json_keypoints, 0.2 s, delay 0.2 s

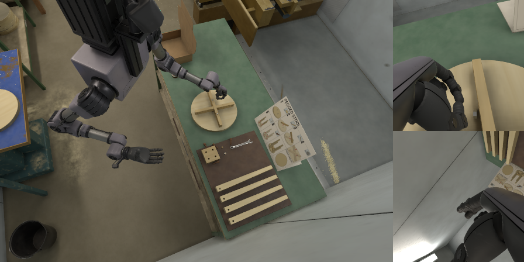R 310 -285 1374, 53 17 83, 81 18 -56, 96, tips 15 -12 123, 26 105 124, 5 106 125, -16 106 122, -40 102 103. L 444 407 953, 13 -40 -91, -50 -81 29, 0, tips 17 -41 108, 21 -53 111, 5 -43 69, -12 -41 60, -27 -39 55. Base. Camera 591 -510 2409, -12 38 -92, 91 42 5
{"right": {"points": [245.7, -305.1, 1275.0, 263.0, -295.0, 1406.8, 356.8, -274.0, 1341.8], "thumb": [15.1, -12.1, 123.1], "index": [25.9, 105.4, 124.4], "middle": [5.0, 106.3, 125.3], "ring": [-16.1, 106.2, 121.7], "little": [-39.7, 102.0, 103.2]}, "left": {"points": [428.5, 454.9, 1062.1, 439.1, 398.5, 956.2, 449.2, 414.8, 950.4], "thumb": [17.2, -41.2, 108.0], "index": [21.3, -53.0, 111.1], "middle": [5.0, -43.1, 69.2], "ring": [-11.5, -41.4, 60.3], "little": [-27.4, -39.1, 55.0]}, "base": [0.0, 0.0, 0.000]}

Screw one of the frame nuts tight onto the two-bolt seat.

{"right": {"thumb": [15.0, -12.0, 123.1], "ring": [-16.1, 106.2, 121.8]}, "left": {"points": [428.7, 454.8, 1062.1, 430.9, 385.1, 960.9, 457.7, 428.2, 945.7], "thumb": [58.5, -98.9, 77.7], "index": [29.9, -139.4, 102.0], "middle": [5.0, -151.8, 104.1], "ring": [-19.5, -140.2, 102.2], "little": [-41.8, -112.6, 93.2]}, "base": [0.1, 0.0, 0.000]}
